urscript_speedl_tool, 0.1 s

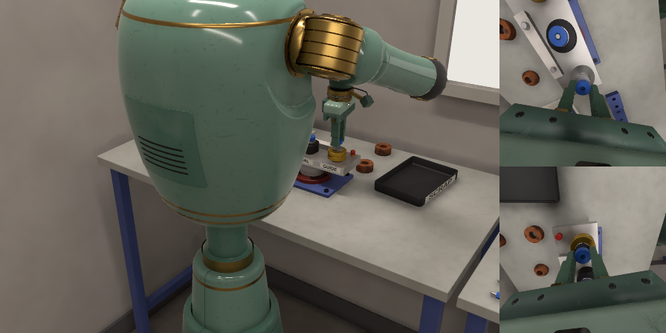R 225 642 1390, 0 100 0, -51 0 -86, 26. L 85 631 1499, 1 100 -4, -97 0 -24, 26. Base. Camera 798, -1 46 89, 100 3 0

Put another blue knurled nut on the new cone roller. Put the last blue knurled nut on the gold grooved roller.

speedl(in_tool([0.000, 0.000, 0.000, 0.00, 0.00, 0.00]), a=5) # right
rq_move(255) # right
speedl(in_tool([-0.002, 0.003, 0.020, -0.03, 0.00, 0.60]), a=5) # left
rq_move(255) # left
set_base([0.000, 0.000, 0.00])
